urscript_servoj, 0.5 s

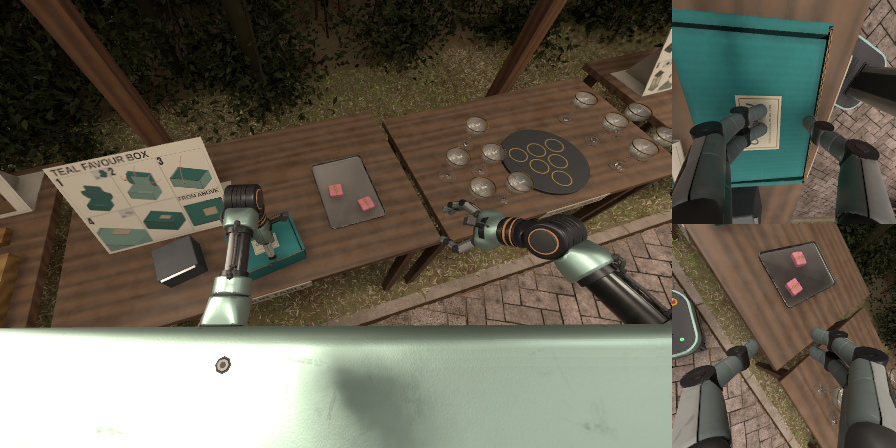R joints -25 55 121 62 -46 26, 432 -292 226, 50 42 -76, 87 -23 45, 57, tips 0 -38 145, 12 37 147, -12 36 147. L joints 5 -5 92 -3 -102 24, 429 195 92, -8 -4 -100, -91 -40 9, 39, tips 0 29 146, 12 -26 146, -12 -26 146. Torso joints 862. Base. Camera 116 -2 825, 47 0 -88, -1 -100 0
servoj([-0.4300, 0.9625, 2.1097, 1.0843, -0.7980, 0.4488]) # right
rq_move(140) # right
set_thumb([0.000, -0.038, 0.145]) # right
set_index([0.012, 0.037, 0.147]) # right
set_middle([-0.012, 0.036, 0.147]) # right
servoj([0.0945, -0.0935, 1.5999, -0.0500, -1.7725, 0.4213]) # left
rq_move(177) # left
set_thumb([0.000, 0.029, 0.146]) # left
set_index([0.012, -0.026, 0.146]) # left
set_middle([-0.012, -0.026, 0.146]) # left
set_torso([0.862])
set_base([0.000, 0.000, 0.0000])

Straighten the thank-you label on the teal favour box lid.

rq_move(139) # right
servoj([0.1262, -0.0787, 1.5707, -0.0342, -1.7794, 0.4241]) # left
rq_move(172) # left
set_index([0.012, -0.028, 0.146]) # left
set_middle([-0.012, -0.028, 0.147]) # left
